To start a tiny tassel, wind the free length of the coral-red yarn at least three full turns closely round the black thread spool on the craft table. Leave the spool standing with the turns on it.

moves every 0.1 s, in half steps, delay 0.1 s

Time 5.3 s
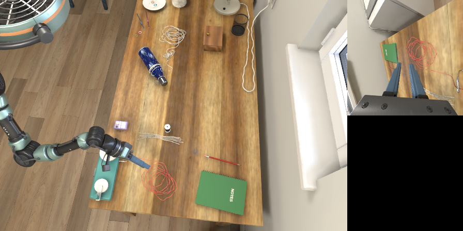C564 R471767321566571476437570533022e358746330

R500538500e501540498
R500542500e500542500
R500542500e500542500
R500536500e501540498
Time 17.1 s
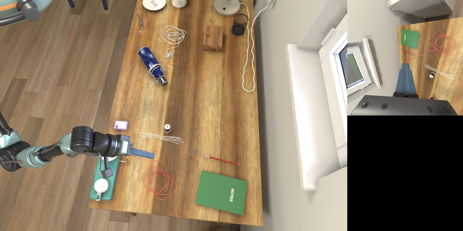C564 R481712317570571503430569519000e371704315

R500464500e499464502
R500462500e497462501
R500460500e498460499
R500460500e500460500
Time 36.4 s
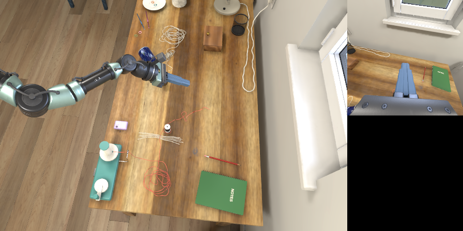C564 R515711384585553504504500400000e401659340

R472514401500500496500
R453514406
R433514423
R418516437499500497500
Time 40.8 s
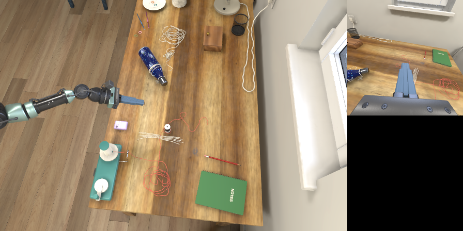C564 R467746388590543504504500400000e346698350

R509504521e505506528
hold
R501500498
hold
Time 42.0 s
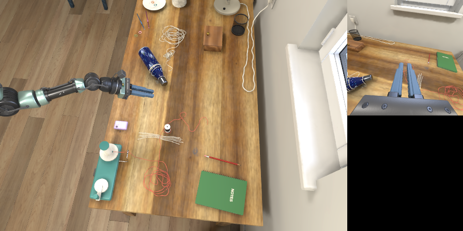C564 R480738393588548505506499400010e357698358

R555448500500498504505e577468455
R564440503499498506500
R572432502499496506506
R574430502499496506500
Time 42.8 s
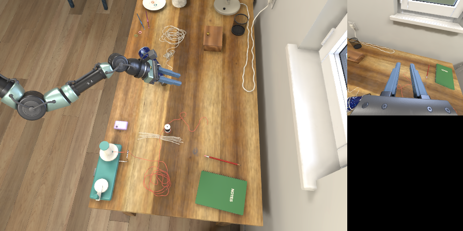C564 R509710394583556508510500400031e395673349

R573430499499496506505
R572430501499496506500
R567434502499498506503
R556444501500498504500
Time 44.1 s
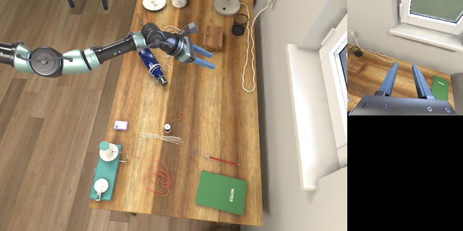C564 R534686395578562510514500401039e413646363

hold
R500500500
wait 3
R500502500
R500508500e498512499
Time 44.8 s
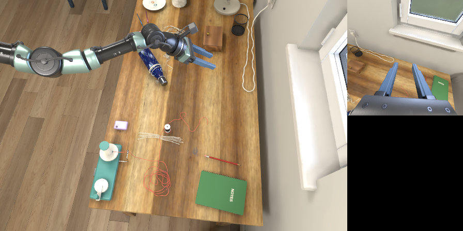C564 R534686394578562510514500401039e413646363

R500516500e496518498
R500522500e500524500
R500526500e500528500
R500534500e500534500
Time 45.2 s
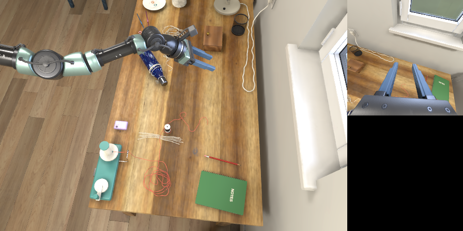C564 R534690394578562510514500401039e413652363

R500538500e500540500
R500544500e500544500
R500550500e500544500
R501552498e499546502
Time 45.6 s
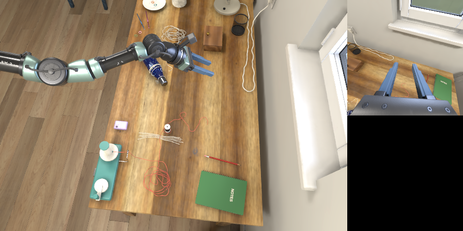C564 R534700394578562510514500401039e413661363

R500548500e499546502
R499544502e500544500
R500544500e500542500
R501544498e500542500
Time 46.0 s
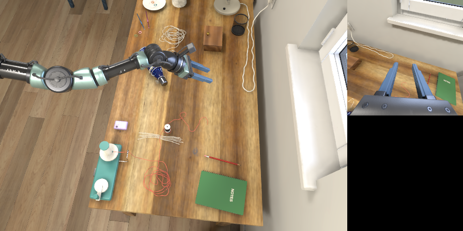C564 R534709394578562510514500401039e413669364

R500542500e500544500
R500542500e500544500
R500544500e500544500
R500544500e500544500
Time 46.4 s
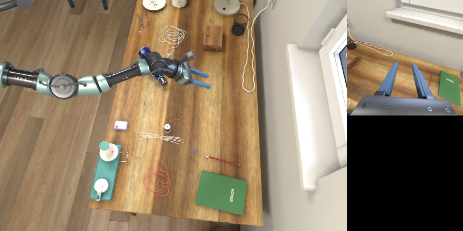C564 R534719394578562510514500401039e413678364

R500544500e500544500
R500542500e500542500
R500542500e500542500
R500540500e500542500
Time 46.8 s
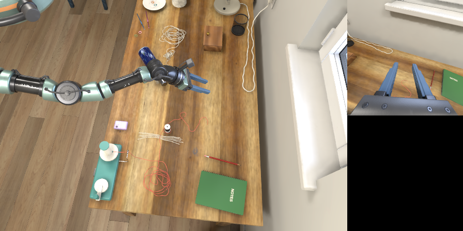C564 R534730394578562510514500401039e413690364

R500544500e500542500
R500542500e500542500
R500540500e501542498
R500542500e500542500
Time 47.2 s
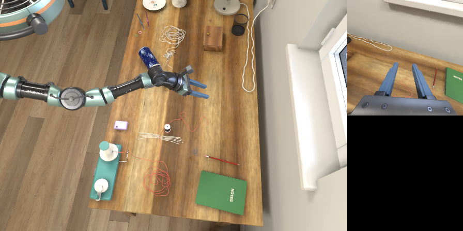C564 R534739394578562510514500401039e413700364

R500540500e500542500
R499542502e500542500
R500540500e500542500
R500542500e500542500
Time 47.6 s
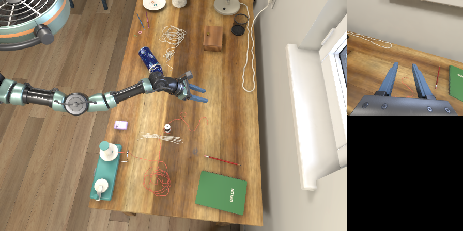C564 R534748394578562510514500401039e413709364

R500544500e500542500
R500544500e500542500
R500542500e500542500
R500542500e500542500
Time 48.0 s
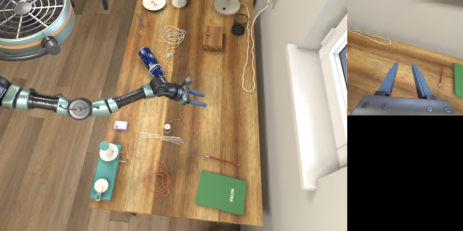C564 R534758394578562510514500401039e413718364

R500542500e500542500
R500540500e500542500
R500540500e500542500
R500544500e500542500
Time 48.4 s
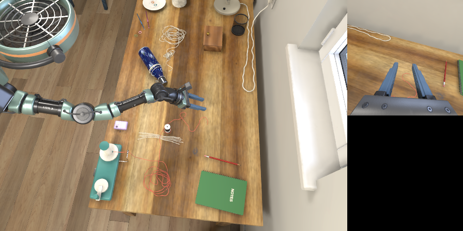C564 R534767394578562510514500401039e413728364

R500542500e500542500
R500542500e500542500
R500542500e500542500
R500540500e501542498
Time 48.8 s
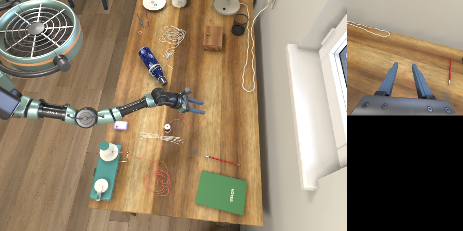C564 R534777394578562510514500401039e413737364

R500536500e499542497
R500530500e500538496
R500524500e501528498
R500518500e500518500
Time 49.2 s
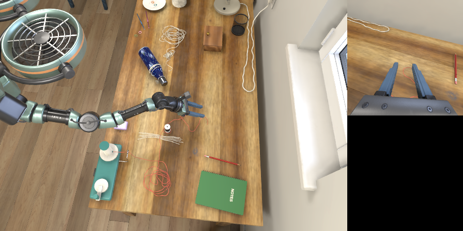C564 R534784394578562510514500401039e413744363

R500512500e499512502
hold
hold
hold
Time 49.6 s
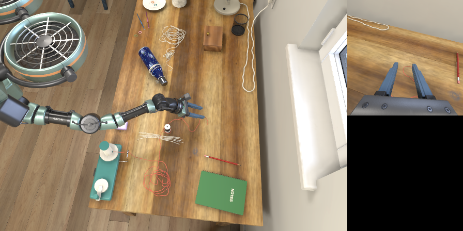C564 R534786394578562510514500401039e413747363

R504518502501500498475
R506534501502498496500
R508540502500498496500
R507538504500498496500
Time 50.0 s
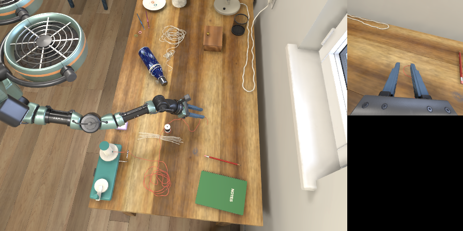C564 R535791394579560511514500401016e413748366

R505538503500498496500
R506536501500500496500
R504526502502500496500
R502516501
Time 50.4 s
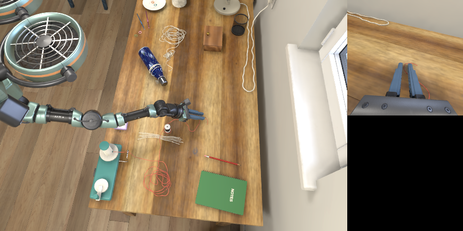C564 R536799395581558512515500401014e412750370

R501512498
hold
R500508500
hold
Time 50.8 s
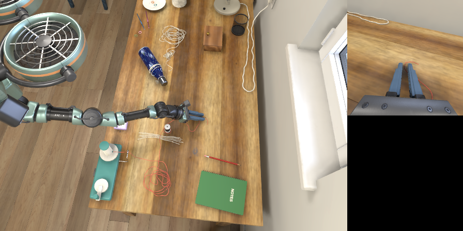C564 R536800395581557513515500401014e412749372

hold
R500506500
R500506500499500502497
R500506500499500502496
hold
R499506497500500500497
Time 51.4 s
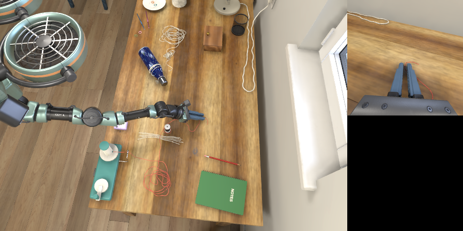C564 R536800395581557512515500401010e413749372

hold
R498506499499500502497
hold
hold
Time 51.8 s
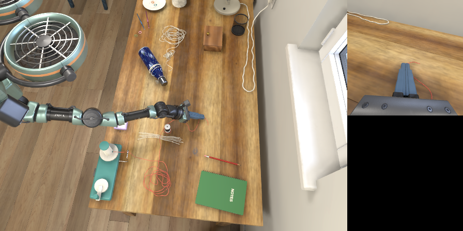C564 R536800395581557513515500401000e412749372

hold
hold
R500494500
R500480500
R500462500
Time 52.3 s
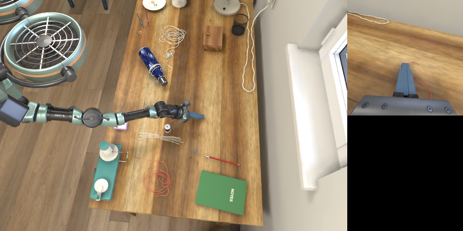C564 R536798395581558512515500401000e412749370

R499456497
R500470500
R500490500
hold
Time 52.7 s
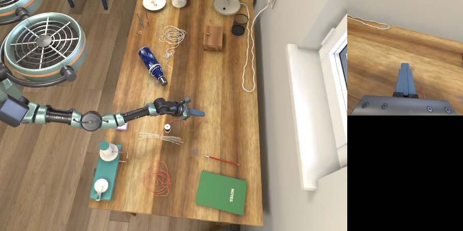C564 R536792395581558512515500401000e413748367

hold
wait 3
R501500503
hold
hold
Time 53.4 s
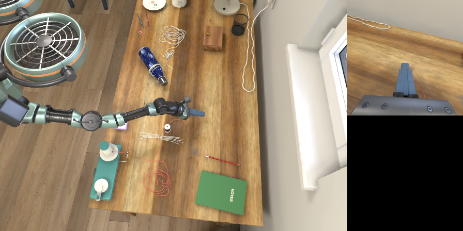C564 R536792395581558512515500401000e413748367

hold
R500498500
R500492500e499492497
R500480500e499480497
R500468500e499470497
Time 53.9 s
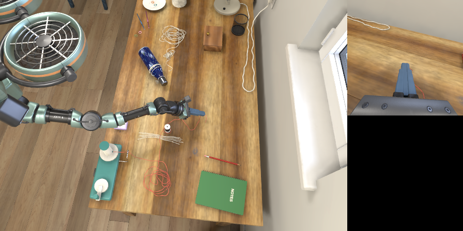C564 R536790395581558512515500401000e413748367

R500458500e500464496
R500458500e500466496
R500468500e498470499
R501472498e497470501
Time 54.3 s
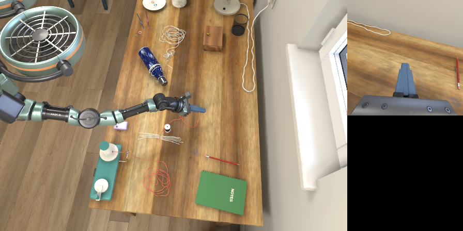C564 R536782395581558512515500401000e413740366

R500472500e498470499
R500472500e498470499
R500470500e498470499
R500466500e498468499
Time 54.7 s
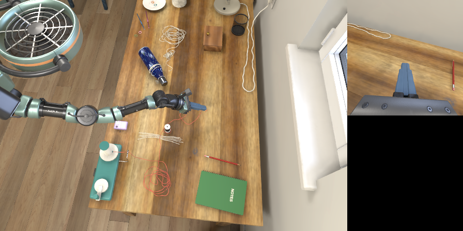C564 R536775395581558512515500401000e413734366

R500466500e498468499
R500470500e498468499
R500470500e498470499
R501470498e499470502
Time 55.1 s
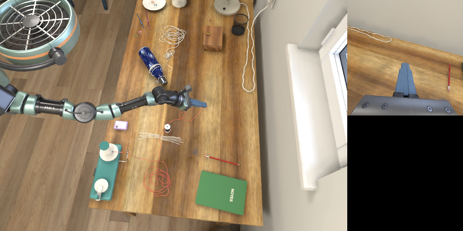C564 R536767395581558512515500401000e413725366

R500472500e499470502
R499472502e498470499
R500468500e498468499
R501466498e500466500
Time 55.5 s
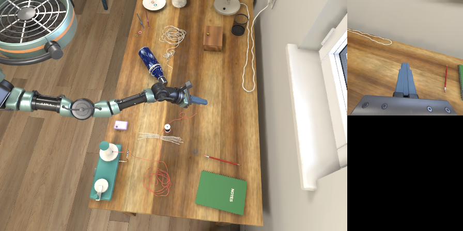C564 R536760395581558512515500401000e413718366

R500470500e500468500
R499472502e498470499
R500472500e499470502
R500482500e499472506
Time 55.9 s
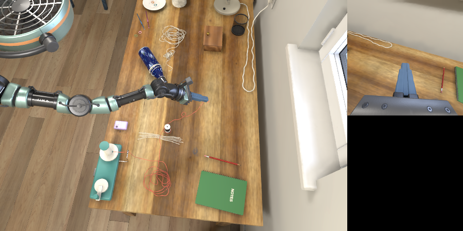C564 R536754395581558512515500401000e413711366

R500494500e497484505
hold
hold
hold
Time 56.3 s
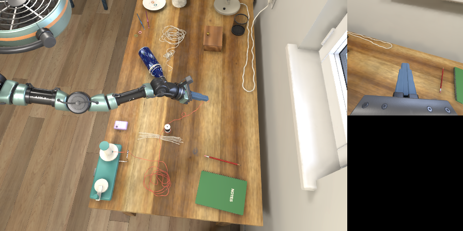C564 R536753395581558512515500401000e413709367

hold
hold
hold
hold
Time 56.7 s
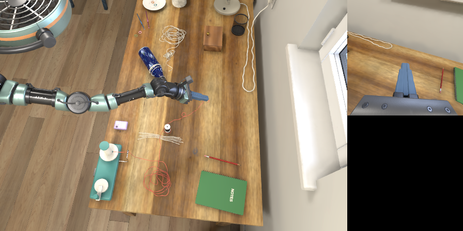C564 R536753395581558512515500401000e413709367

R498494499
R492466489500502500500
R486436476
R481420472500504500500
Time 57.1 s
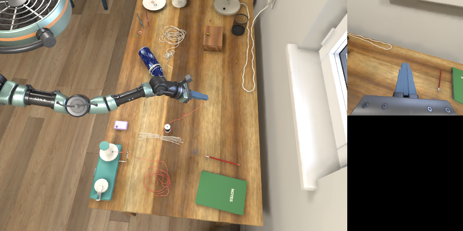C564 R535746393581558512514500401000e412709361

R479420471
R481420472499504502500
R483422473501504503500
R485434478
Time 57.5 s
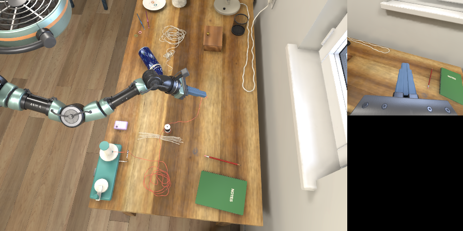C564 R531730387581558509512500401000e411707353

R487450482499502502500
R492468489
R497484496
R500492500
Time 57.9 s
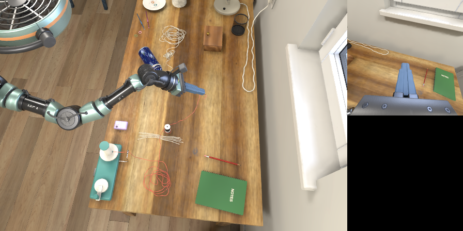C564 R528720384580559508510500401000e411703349

R500498500
R500500500
hold
hold
